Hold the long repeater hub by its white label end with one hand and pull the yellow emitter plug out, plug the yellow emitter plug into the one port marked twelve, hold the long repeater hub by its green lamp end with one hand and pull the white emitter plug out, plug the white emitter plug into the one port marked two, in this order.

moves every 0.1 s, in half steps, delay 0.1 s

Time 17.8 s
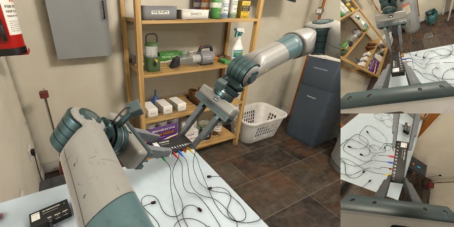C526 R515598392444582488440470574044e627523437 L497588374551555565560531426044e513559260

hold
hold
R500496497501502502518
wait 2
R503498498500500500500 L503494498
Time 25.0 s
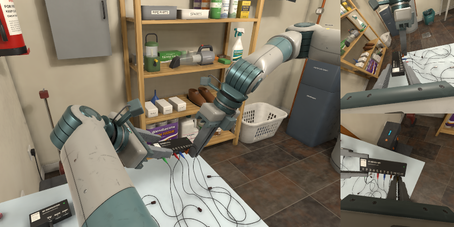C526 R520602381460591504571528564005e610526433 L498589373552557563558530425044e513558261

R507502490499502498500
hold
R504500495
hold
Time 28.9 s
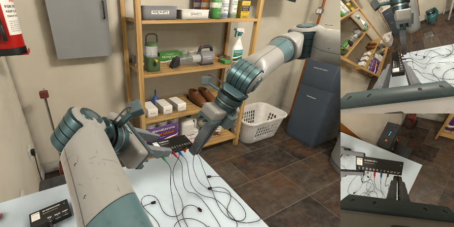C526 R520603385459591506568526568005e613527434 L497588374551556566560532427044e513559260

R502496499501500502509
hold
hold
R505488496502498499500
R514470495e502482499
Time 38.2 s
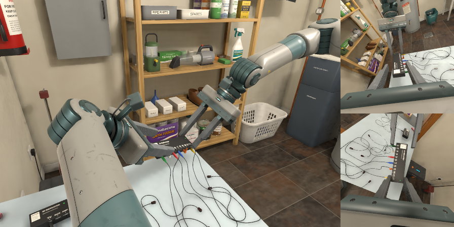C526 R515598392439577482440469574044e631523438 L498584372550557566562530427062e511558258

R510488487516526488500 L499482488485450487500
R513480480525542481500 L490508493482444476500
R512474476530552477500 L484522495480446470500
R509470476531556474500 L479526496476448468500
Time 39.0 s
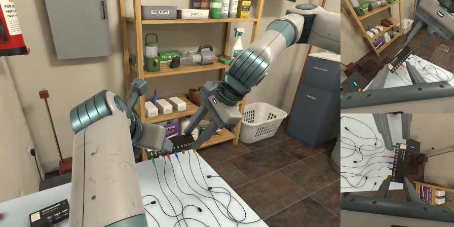C526 R518592386464589529471460587044e598510426 L493587370526570567595491471062e507555247

R500478470521548474500 L486522488452468476500
R498480474516540478500 L488516491458476482500
R499484478511532482500 L491512492467484487500
R499488483507522487500 L494508492476490491500
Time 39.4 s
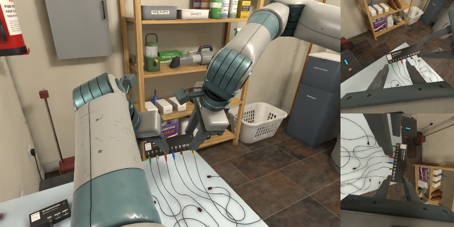C526 R517590382484589543485455588044e584506416 L491590369526580554596476489062e508548254

R500492487507514492500 L497504492484494495500
hold
R500496497502504499500
R500496497
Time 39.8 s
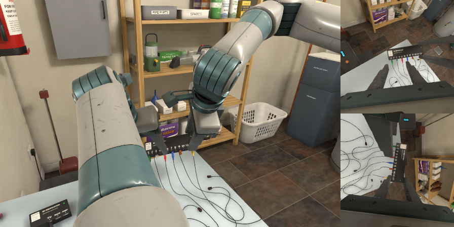C526 R517589380492588547490453587044e577505410 L490591368527584547596472495062e509545260

hold
hold
hold
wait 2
L502498496500500500460
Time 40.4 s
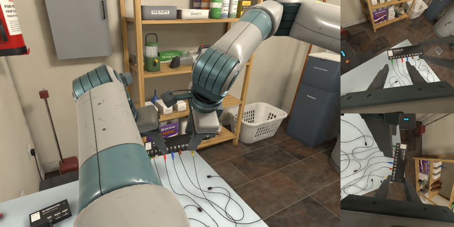C526 R517589380492588546491453588044e577505410 L490591368527584547596472495062e509544260

L502498496500500500460
L502498496500500500465
hold
hold
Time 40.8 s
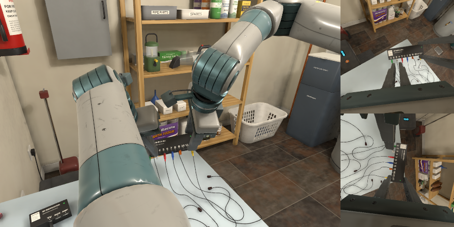C526 R517589380492588546490453588044e577505410 L490591368527584547596472495013e509544260

hold
L503502500
L508510507500498500500
L511522514
L513532517
L515534519
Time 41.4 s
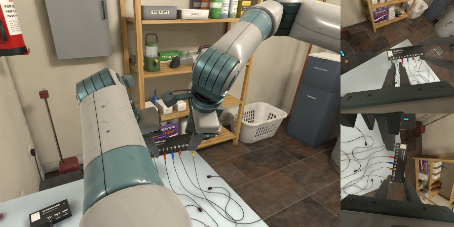C526 R517589380492588546490453588044e577505410 L491594370527584547596472496013e510546262

L514532515
L511524512
L508516507
L505508504
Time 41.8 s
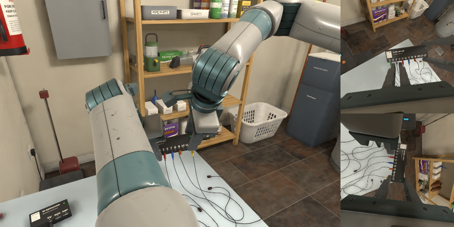C526 R517589380492588546490453588044e577505410 L493599373527584547596472496013e512549264

L503504500
hold
hold
hold
hold
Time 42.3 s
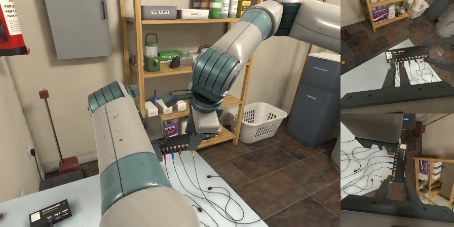C526 R517589380492588546490453588044e577505410 L493600373527584547596472496013e512549265

hold
hold
L503496498500500500487
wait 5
L502498493499498498500
L503500490
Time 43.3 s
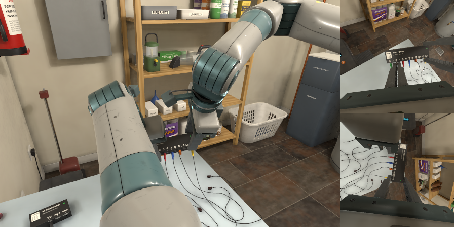C526 R517589380492588547491453588044e577505410 L493600373527584547596472496004e512549265

L503502488496498498500
L503504485496498498500
L503504485494498499500
L503504485494498499500
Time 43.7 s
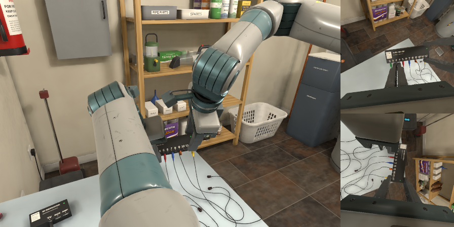C526 R517589380492589545489454588044e577505410 L493600372527584546596471498004e512549264

L503504485
L502504486496498498500
L502504486
L502504486
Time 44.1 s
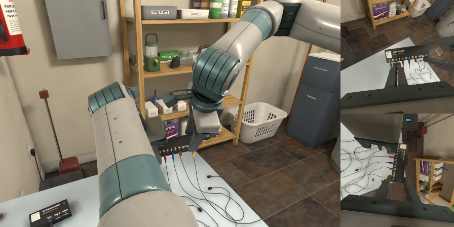C526 R517589380492589545488454588044e577505410 L494601371527585545595470499004e512549263

L502504486
hold
L502500493
Le501494504
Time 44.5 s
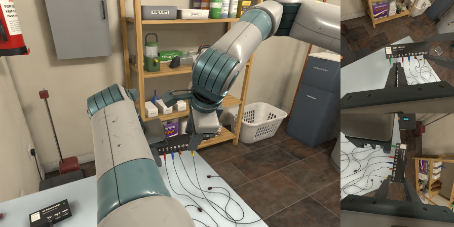C526 R517589380492588547491453588044e577505410 L494602370527585544595470500004e511550262

hold
hold
hold
hold
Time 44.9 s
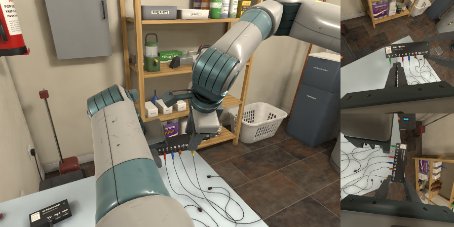C526 R517589380492588546491453588044e577505410 L494602370527585544595470500004e511549262

hold
L494498499501502502500
L487500500502504503500
L486500501504504505500
L488500501
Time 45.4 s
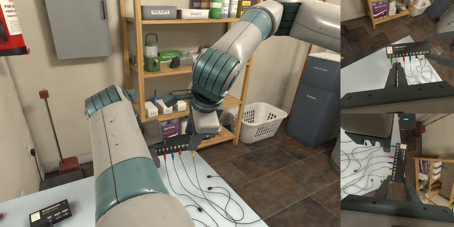C526 R517589380492588546490453588044e577505410 L492602370527585545595470498004e511549263

L493498500502502503500
L497496502
L500494503
L501494504
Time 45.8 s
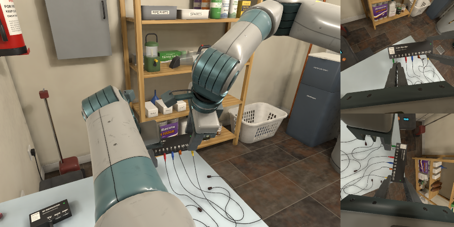C526 R517589380492588546490453588044e577505410 L491602371527585545596472497004e512549264

L501494504
L501494504
L501492504501502502500
L500492507504502502500
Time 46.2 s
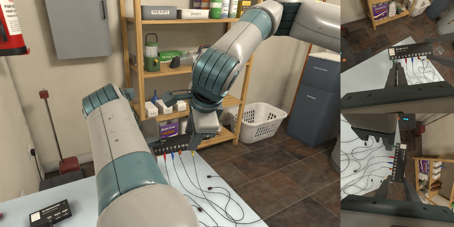C526 R517589381492588547491453588044e577505410 L490602372527585545596472497004e512548266

L499490508504502502500
L500490510504502502500
L500490510504502502500
L500492510504502502500
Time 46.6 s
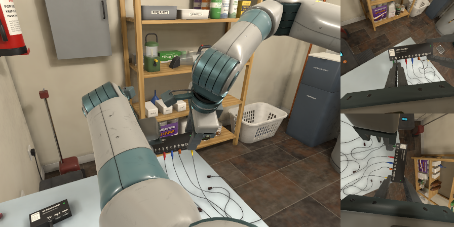C526 R517588381492588548492452587044e577505409 L490601373527585545596473495004e513547267

L502492509504502502500
L502492506504502502500
L501494502503500500500
L502496496
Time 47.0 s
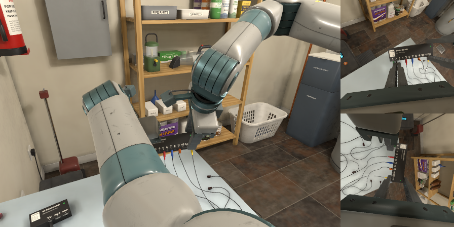C526 R517588381492587548493451587044e576505409 L490601374526585546596474493004e514547268

L504498492502496499500
L506500491500496497500
L504498492499496498500
L504498495
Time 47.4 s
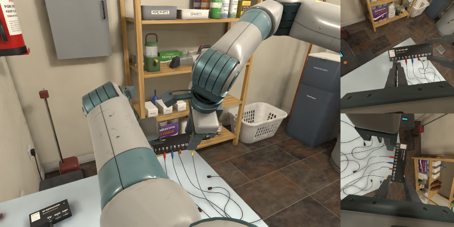C526 R517588381492588547492452587044e577505409 L490601373527585546596473495004e513548267

hold
hold
hold
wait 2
L502496499502500499510
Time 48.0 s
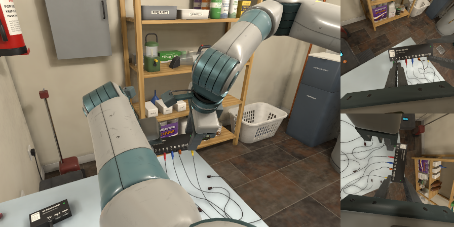C526 R517589381492588547491452588044e577505410 L490601373526585546596473496004e513548267

hold
hold
hold
L501492492
L498480484501500502500
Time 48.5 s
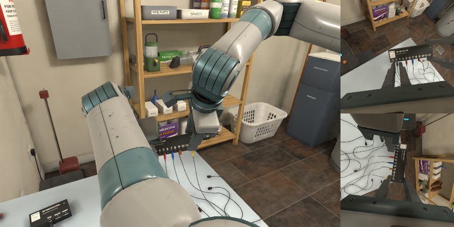C526 R517589380492588546490453588044e577505410 L490601373527585546596472495014e513548267

L491464474504498502500
L483448465
R501496502497498502500 L467440460506498501500
R503498510489492506500 L451440459
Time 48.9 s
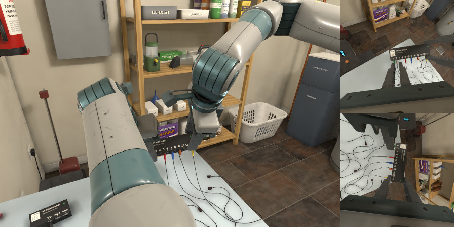C526 R517589380492588546490453588044e577505410 L489597370526584547596473496014e511546263

R505502524480486510500 L438448462503500500500
R505508536468478514500 L436456469
R507520545458474517500 L443466475
R503532550452470519500 L455474481
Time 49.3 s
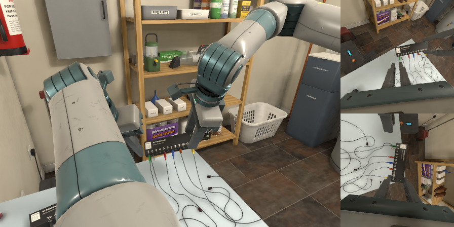C526 R517589383486592537486461591044e585507417 L479588364526583549596473495014e509541260

R504550552449472519500 L469480486
R500570550450474520500e623580565 L480488487
R500584543455478517500e595576546 L490492490
R500588530467484513500e561564527
